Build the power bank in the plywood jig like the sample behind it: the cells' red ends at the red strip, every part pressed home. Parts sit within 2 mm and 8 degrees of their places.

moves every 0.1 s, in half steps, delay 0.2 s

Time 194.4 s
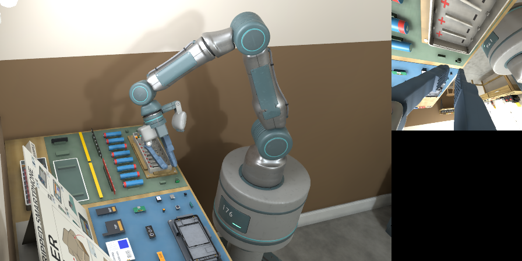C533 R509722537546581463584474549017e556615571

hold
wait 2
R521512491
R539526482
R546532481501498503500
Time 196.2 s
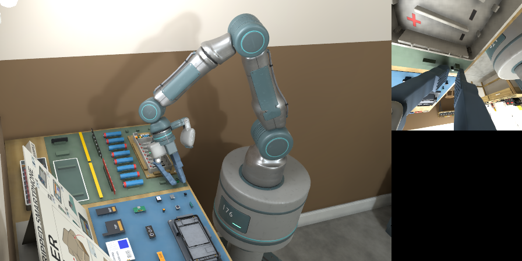C533 R518735532546581464583475549017e554615568

hold
R503500499500500500494
hold
hold
hold
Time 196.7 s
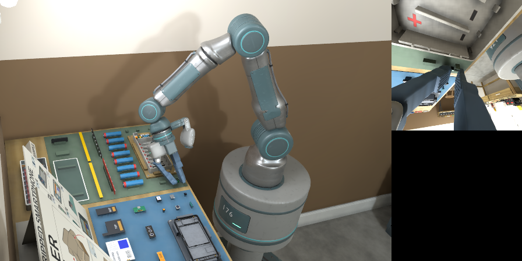C533 R518735532546581464583475549014e554615568

R503496499500500500496
R503490499500500500509
R504474500
R504458501
R504450501
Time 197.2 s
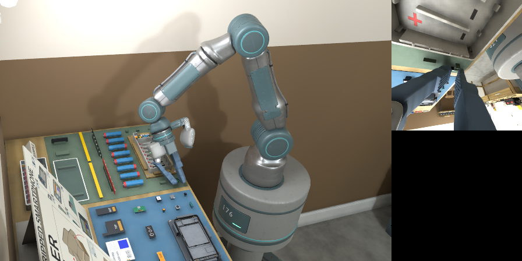C533 R518734532546581464583474549013e555615568

R500452500
R484468498
R465484497
R445492498
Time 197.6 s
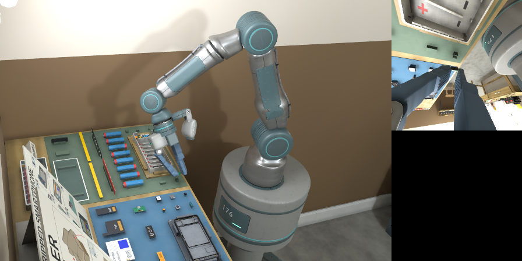C533 R517724532546581464584475549014e561613570

R434496498500502500500
R441500497
R454502498
R469502497
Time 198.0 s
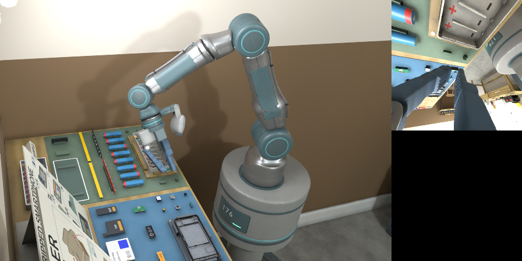C533 R507723532546581464583474549014e553616569

R481502499
R492502499
R500502500
hold
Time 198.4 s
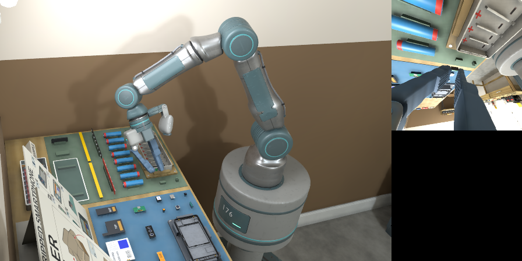C533 R499724531546581464584474548014e547619568

hold
hold
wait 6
R527514491
R551530485503500499500
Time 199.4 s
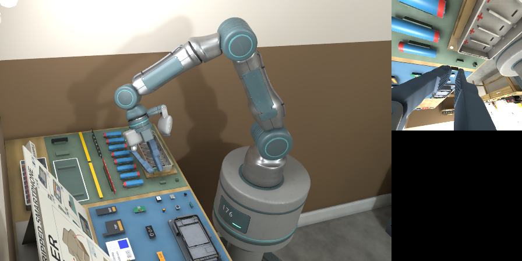C533 R498724531546581464584474548014e547619568

R545534487
R524530494
R509520499
R504508500
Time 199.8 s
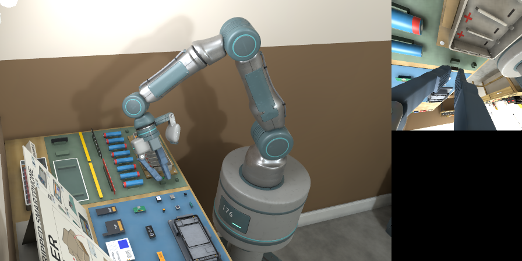C533 R506730529546581465584473548014e549618567

hold
R502498501
hold
hold
hold
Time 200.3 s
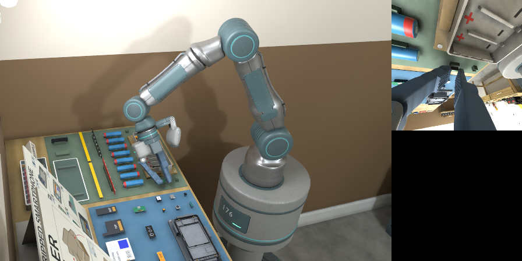C533 R506733529546581465584473548014e547619567

R503498499500500500510
R503498499500500500503
hold
hold
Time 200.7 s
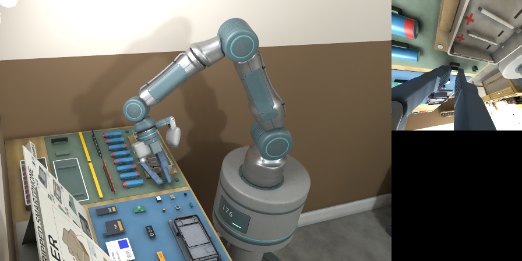C533 R506733529546581465583473548018e547619566

R504492501
R504480501
R504472499
R503470499
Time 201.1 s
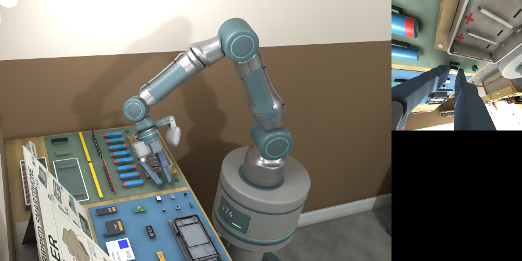C533 R506732529547581465583473548017e547619567

R503470499
R502470501
R500476500506510502492
R497488501515524506500
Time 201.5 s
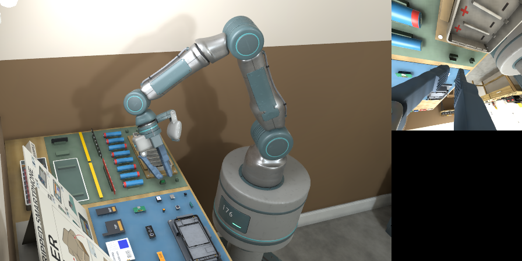C533 R506725529546581465584473548017e552617567

R496496505525538508500
R492498506534552511500
R490498508541560510500
R491498509542560506500
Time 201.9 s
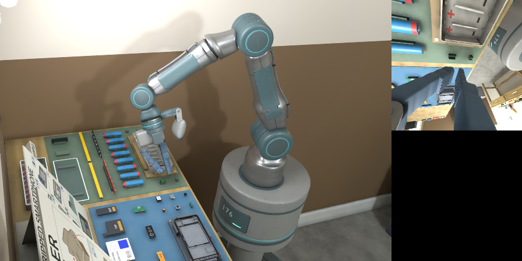C533 R505724529535588468593472525008e557614568

R490500508542560501500
R491498509544560496500
R494498510543562491500
R495498510541562485500
